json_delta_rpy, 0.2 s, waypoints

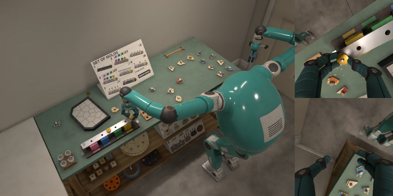R 287 -390 108, 0 -1 -100, -51 86 0, 67, tips 0 -43 145, 12 42 147, -12 42 147. L 374 633 91, 1 0 -100, 55 84 0, 18, tips 0 16 145, 12 -21 146, -12 -17 146. Base. Camera -500 972 1354, 57 -31 -76, -55 -83 -7

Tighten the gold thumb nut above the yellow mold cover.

{"right": {"position": {"x": 0.6, "y": -0.3, "z": -0.1}, "grip": 0.54, "thumb": {"thumb_x": 0.0, "thumb_y": -1.2, "thumb_z": 0.0}, "index": {"index_x": 0.0, "index_y": 0.3, "index_z": 0.0}, "middle": {"middle_x": 0.0, "middle_y": 0.3, "middle_z": 0.0}}, "left": {"position": {"x": -0.9, "y": 0.2, "z": 1.2}, "rotation": {"roll": 0.0, "pitch": 0.0, "yaw": -9.5}, "grip": 0.03, "thumb": {"thumb_x": 0.0, "thumb_y": -23.9, "thumb_z": -12.5}, "index": {"index_x": 0.0, "index_y": 19.0, "index_z": -6.9}, "middle": {"middle_x": 0.0, "middle_y": 17.0, "middle_z": -7.3}}, "base": {"forward": 0.1, "left": 0.3, "turn_left": 0.0}}
